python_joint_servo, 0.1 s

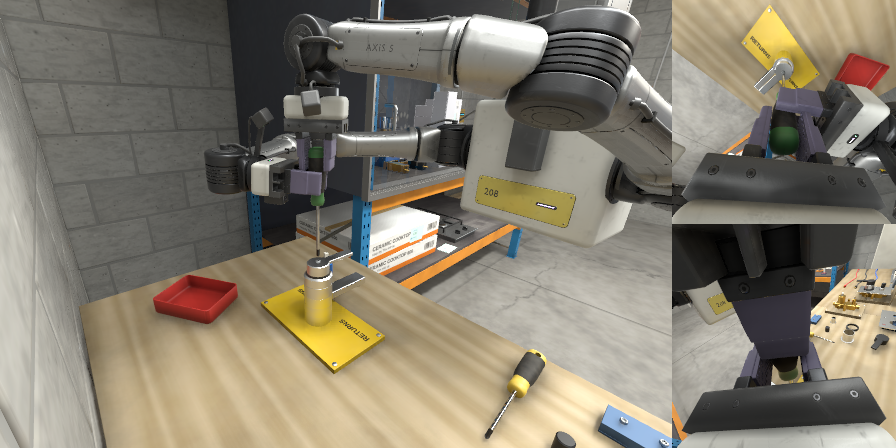R joints 90 33 -93 68 -2 100 85, 532 -129 297, -71 71 -5, 71 71 4, 33. L joints 112 -7 -93 60 112 -96 -68, 534 -126 332, 0 0 -100, 71 -71 0, 31. Torso joints 324. Base. Camera 804 343 426, -52 -78 -36, -84 55 2
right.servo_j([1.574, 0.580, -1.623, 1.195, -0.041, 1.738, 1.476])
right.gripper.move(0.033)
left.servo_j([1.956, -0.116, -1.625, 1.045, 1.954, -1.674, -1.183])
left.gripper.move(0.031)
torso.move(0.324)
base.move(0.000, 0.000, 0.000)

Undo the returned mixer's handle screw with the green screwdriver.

right.servo_j([1.574, 0.582, -1.624, 1.195, -0.042, 1.740, 1.476])
right.gripper.move(0.052)
left.servo_j([1.955, -0.118, -1.625, 1.041, 1.957, -1.681, -1.186])
left.gripper.move(0.000)
